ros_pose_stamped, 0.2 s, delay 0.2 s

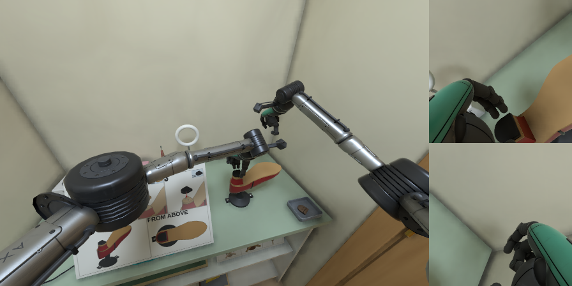R 635 -362 1141, 1 -25 -97, 100 5 0, 28, tips 16 18 106, 16 77 108, 6 43 74, -10 40 66, -21 39 59. L 530 -196 1030, 2 2 -100, -100 -6 -2, 38, tips 15 -20 125, 24 -74 126, 6 -74 125, -10 -43 56, -22 -42 51. Base. Camera 108 -16 1423, 85 -15 -51, -18 -98 1
right_pose: {position: {x: 0.6348, y: -0.3621, z: 1.1412}, orientation: {x: 0.684, y: 0.718, z: -0.087, w: 0.092}}
right_gripper: {position: 0.0276}
right_thumb: {thumb_x: 0.0158, thumb_y: 0.0175, thumb_z: 0.1063}
right_index: {index_x: 0.0160, index_y: 0.0769, index_z: 0.1079}
right_middle: {middle_x: 0.0060, middle_y: 0.0434, middle_z: 0.0743}
right_ring: {ring_x: -0.0099, ring_y: 0.0404, ring_z: 0.0661}
right_little: {little_x: -0.0214, little_y: 0.0388, little_z: 0.0593}
left_pose: {position: {x: 0.5305, y: -0.1957, z: 1.0296}, orientation: {x: -0.726, y: 0.687, z: 0.000, w: 0.013}}
left_gripper: {position: 0.0381}
left_thumb: {thumb_x: 0.0150, thumb_y: -0.0205, thumb_z: 0.1246}
left_index: {index_x: 0.0236, index_y: -0.0735, index_z: 0.1255}
left_middle: {middle_x: 0.0058, middle_y: -0.0736, middle_z: 0.1254}
left_ring: {ring_x: -0.0102, ring_y: -0.0431, ring_z: 0.0559}
left_little: {little_x: -0.0220, little_y: -0.0421, little_z: 0.0508}
base: {forward: 0.0000, left: 0.0000, turn_left: 0.000}

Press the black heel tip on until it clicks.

right_pose: {position: {x: 0.6346, y: -0.3620, z: 1.1415}, orientation: {x: 0.684, y: 0.718, z: -0.087, w: 0.093}}
right_gripper: {position: 0.0274}
right_thumb: {thumb_x: 0.0155, thumb_y: 0.0172, thumb_z: 0.1061}
right_index: {index_x: 0.0157, index_y: 0.0770, index_z: 0.1079}
right_middle: {middle_x: 0.0060, middle_y: 0.0434, middle_z: 0.0744}
right_ring: {ring_x: -0.0099, ring_y: 0.0405, ring_z: 0.0663}
right_little: {little_x: -0.0212, little_y: 0.0388, little_z: 0.0593}
left_pose: {position: {x: 0.5014, y: -0.1937, z: 1.0292}, orientation: {x: -0.726, y: 0.687, z: 0.000, w: 0.013}}
left_gripper: {position: 0.0424}
left_thumb: {thumb_x: 0.0150, thumb_y: -0.0180, thumb_z: 0.1245}
left_index: {index_x: 0.0236, index_y: -0.0754, index_z: 0.1255}
left_middle: {middle_x: 0.0058, middle_y: -0.0754, middle_z: 0.1254}
left_ring: {ring_x: -0.0101, ring_y: -0.0405, ring_z: 0.0607}
left_little: {little_x: -0.0209, little_y: -0.0399, little_z: 0.0576}
base: {forward: 0.0000, left: -0.0001, turn_left: 0.000}
